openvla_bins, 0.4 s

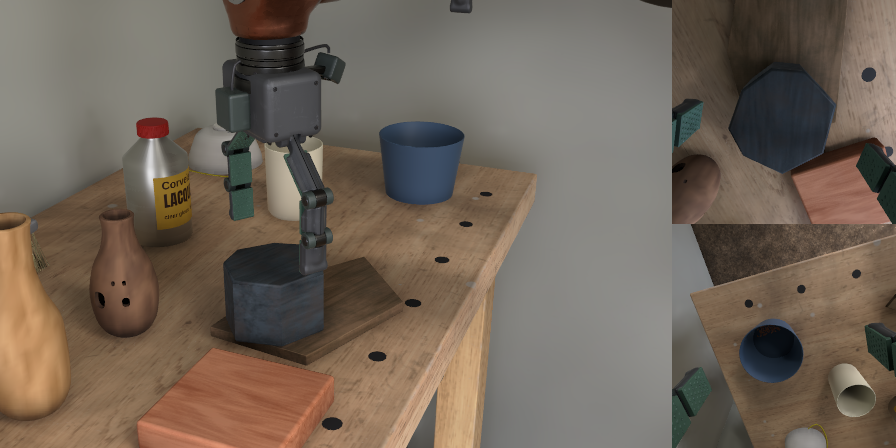R 179 -284 1104, 0 91 40, -38 37 -85, 138. L -62 19 873, 0 91 41, 53 35 -77, 138. Camera 475, 1 -91 -40

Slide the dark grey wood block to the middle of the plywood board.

128 128 128 128 128 128 255 128 154 141 128 128 128 181
